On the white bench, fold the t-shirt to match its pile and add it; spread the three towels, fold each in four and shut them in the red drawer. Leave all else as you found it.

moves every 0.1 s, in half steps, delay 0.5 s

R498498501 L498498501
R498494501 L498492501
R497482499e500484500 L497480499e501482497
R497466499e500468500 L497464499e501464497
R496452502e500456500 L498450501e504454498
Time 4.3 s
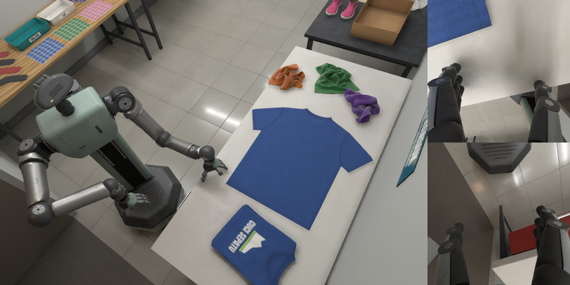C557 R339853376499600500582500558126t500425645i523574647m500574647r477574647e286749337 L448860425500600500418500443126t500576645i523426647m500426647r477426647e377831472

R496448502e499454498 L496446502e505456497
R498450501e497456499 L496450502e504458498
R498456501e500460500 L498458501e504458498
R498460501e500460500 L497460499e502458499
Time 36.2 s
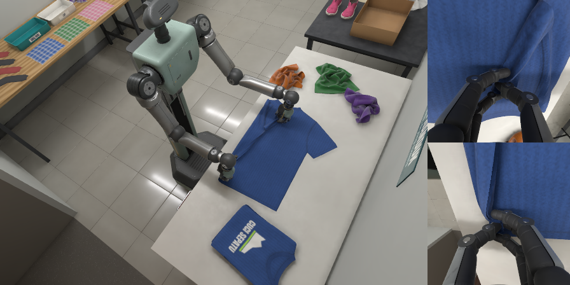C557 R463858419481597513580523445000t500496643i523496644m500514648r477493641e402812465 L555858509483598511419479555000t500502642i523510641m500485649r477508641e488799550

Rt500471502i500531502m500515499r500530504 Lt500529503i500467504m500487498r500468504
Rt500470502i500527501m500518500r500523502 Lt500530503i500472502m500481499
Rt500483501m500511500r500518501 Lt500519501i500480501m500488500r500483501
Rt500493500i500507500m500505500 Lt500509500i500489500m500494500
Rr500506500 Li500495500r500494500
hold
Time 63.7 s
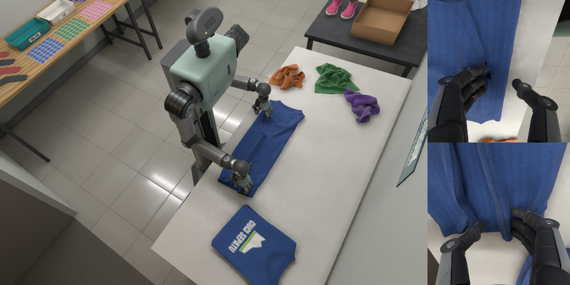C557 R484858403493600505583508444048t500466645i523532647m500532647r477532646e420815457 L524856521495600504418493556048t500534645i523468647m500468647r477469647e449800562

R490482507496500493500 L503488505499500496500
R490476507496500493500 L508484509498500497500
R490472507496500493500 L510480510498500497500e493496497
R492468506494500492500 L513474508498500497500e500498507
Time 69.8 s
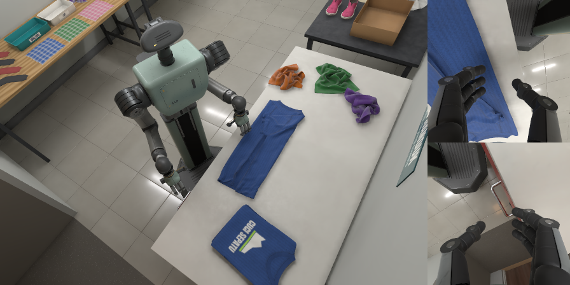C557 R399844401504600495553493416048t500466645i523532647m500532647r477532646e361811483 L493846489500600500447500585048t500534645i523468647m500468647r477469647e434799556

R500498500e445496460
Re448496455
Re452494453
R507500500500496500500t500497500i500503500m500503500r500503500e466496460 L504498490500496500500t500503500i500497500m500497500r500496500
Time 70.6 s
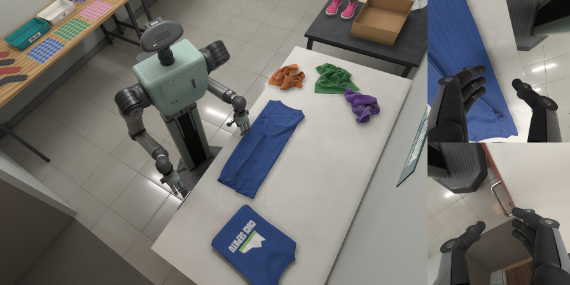C557 R399844401503600495554494416048t500466645i523532647m500532647r477532646e343810470 L493846489500600500447500585048t500534645i523468647m500468647r477469647e434799556

R535500505501476498500e519508488 L519498448499478497500
R535500505501476498500e519508488 L517498450498476499500
R536500506498476499500e521508489 L517496447498474499500
R538500507498474499500 L518496445498474499500
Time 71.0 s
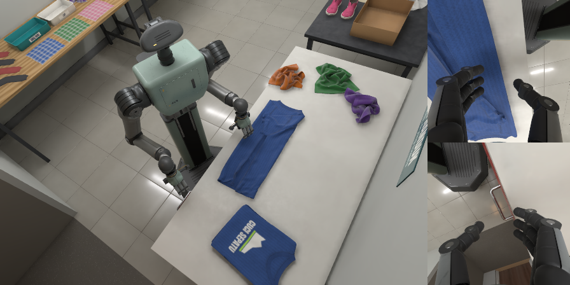C557 R405844401504600495563494423054t500463645i523535647m500535647r477535646e343811465 L497845481501600499437501578054t500537645i523465647m500465647r477465647e441804551

R538500507500474500500 L518498445498474499500
R538500507500474500500 L517498442498474499500
R539500506500474500500 L515498443499474497500
R538500507501472498500 L512498444498472496500
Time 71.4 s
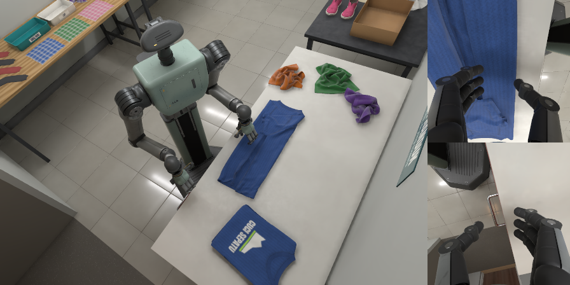C557 R414845402505600495577493437055t500463645i523535647m500535647r477536646e347812462 L501845468503600499423503563055t500537645i523465647m500464647r477465647e452810543

R537500509501472498500 L511500445497472498500
R539500510498472499500 L509498444498472499500
R539500510498472499500 L507498443498472499500
R537502509501470498500 L507500443498470496500
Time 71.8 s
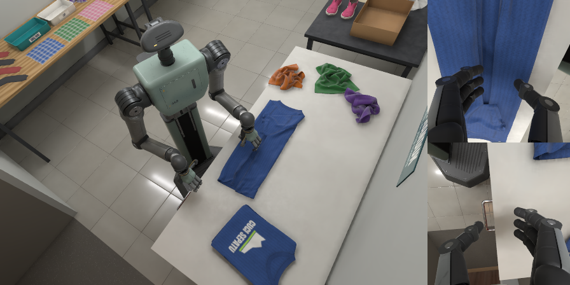C557 R422845404505600497588494454055t500463645i523535647m500535647r477536646e352814459 L505845455504600499412504547055t500537645i523465647m500464647r477465647e462814533

R537502509501468498500 L504500446498470496500
R538500512499468497500 L501498446499468497500
R538502512499466497500 L500500443498466499500
R539502513501464498500 L498500440499464497500
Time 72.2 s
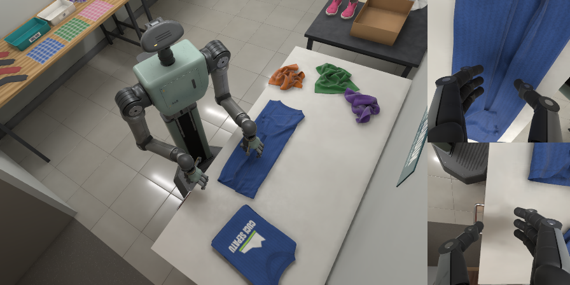C557 R431845405507600498596493474055t500463645i523535647m500535647r477536646e358815458 L507845442506600499404506526055t500537645i523465647m500464647r477465647e471816523

R542502512501464498500 L494502437501464498500
R542502512499464497500 L495502436501464498500
R541502514500464496500 L494504437499464497500
R540502516502464497500 L493504436499464497500
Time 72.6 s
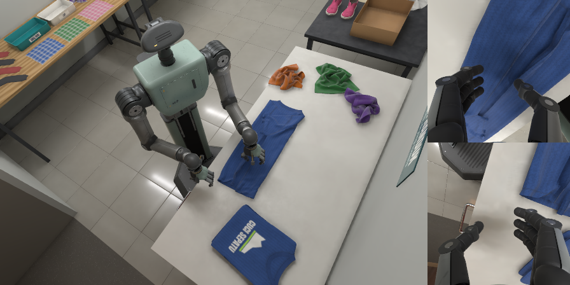C557 R439846407508600500600492499055t500463645i523535647m500535647r477536646e365816458 L508845430508600501400508501055t500537645i523465647m500464647r477465647e479815514

R538504514501466498500 L492504441499466497500
R536504513499466497500 L491504443499466497500
R535504512500466496500 L491506447499464497500
R529506514502464497500 L490506451499466497500
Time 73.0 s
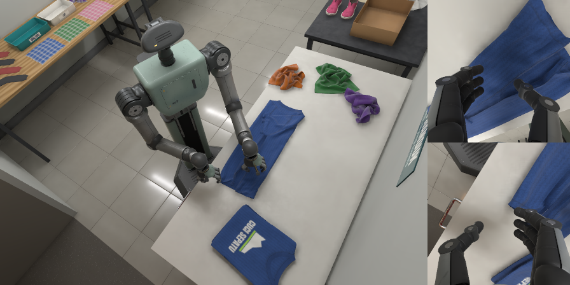C557 R448847410509600503597490523055t500463645i523535647m500535647r477536646e373816459 L507846417509600504403510477055t500537645i523465647m500464647r477465647e485812500

R524506510501466498500e524496496 L492508457499468497500
R522504509499468497500e520496494 L491508461499466497500
R516506508499468497500e519496500 L490508470501468498500
R511508509501470498500 L491508478501470498500
